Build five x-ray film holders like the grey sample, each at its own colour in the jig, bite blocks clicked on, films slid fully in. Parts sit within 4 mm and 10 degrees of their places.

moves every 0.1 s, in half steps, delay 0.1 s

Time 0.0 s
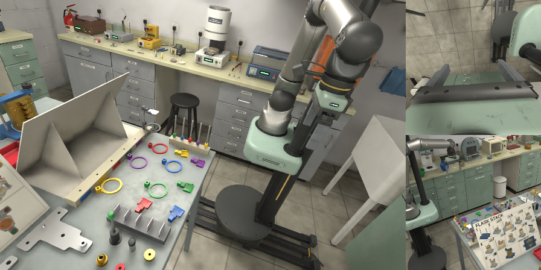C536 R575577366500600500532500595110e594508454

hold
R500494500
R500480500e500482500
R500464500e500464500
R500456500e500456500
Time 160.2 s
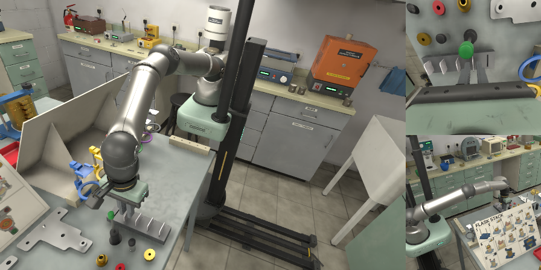C536 R460643339500600500405500532014e470561426

hold
R500500500
hold
hold
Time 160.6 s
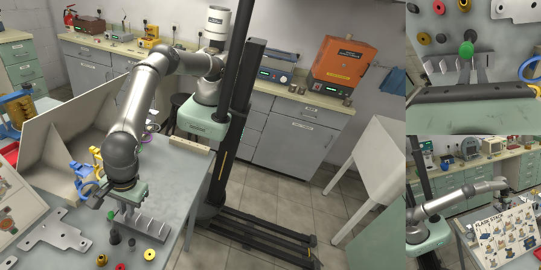C536 R460643339500600500405500532014e470561426

hold
hold
hold
R500486500
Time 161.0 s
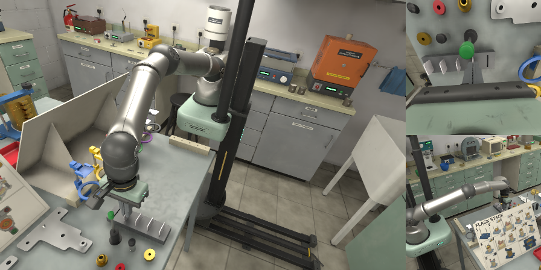C536 R460643339500600500405500532001e470561426

R501470503
R503450509501500504500
R506440521503500511500
R512442543509500526500
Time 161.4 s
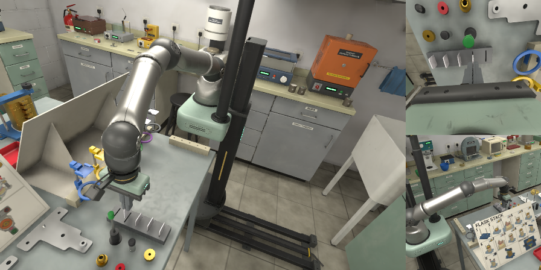C536 R461635341497600500405497532001e471556427

R515450566515500540500
R516464576519500554500
R513474579523500562500
R510480576524500564500
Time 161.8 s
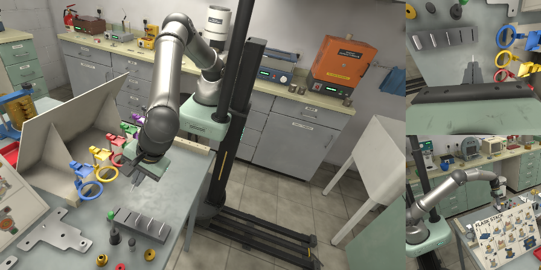C536 R464625355464593511412463529001e480538432

R508484576523500566500e574478485
R506486575523500568500e569494480
R506486573522500570500e569508473
R508486574523500568500
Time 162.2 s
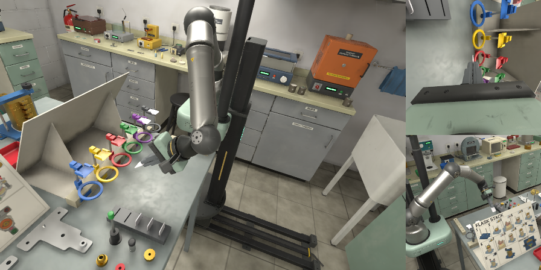C536 R466621372425561525442421519001e496531430

R507488578521500565500
R502490580521500561500e538532472
R496492580519500554500e512536474
R484498572514500542500e495530482
